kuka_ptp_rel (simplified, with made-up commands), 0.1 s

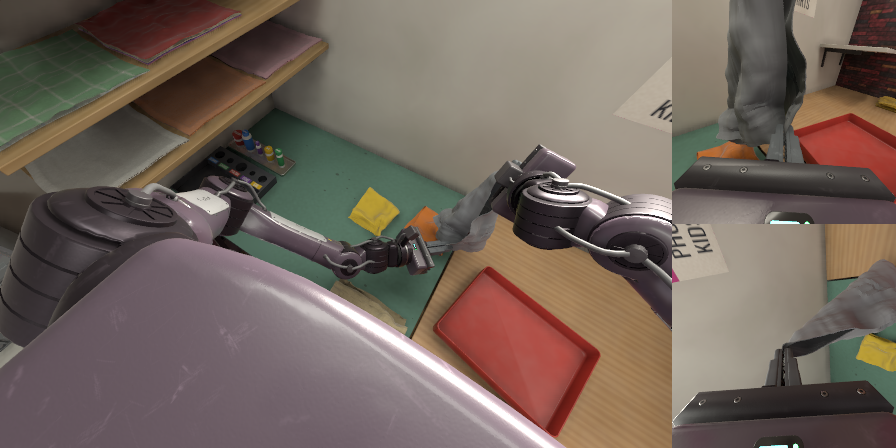R joints 58 38 -63 117 -43 -65 29, 584 -40 456, 86 17 -48, -50 12 -85, 2. L joints 34 33 -92 84 31 -2 -131, 527 -22 198, 73 -65 -21, -67 -74 -1, 2. Torso joints 943. Base. Head 35 59. Camera 112 38 837, 41 29 -86, 57 -82 0

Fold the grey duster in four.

R: PTP_REL {A1 -1.47, A2 0.15, A3 1.32, A4 0.73, A5 0.20, A6 -0.28, A7 2.20}
R: GRIP(0.0)
L: PTP_REL {A1 0.91, A2 1.87, A3 -0.13, A4 1.62, A5 -1.46, A6 0.14, A7 0.27}
L: GRIP(0.0)
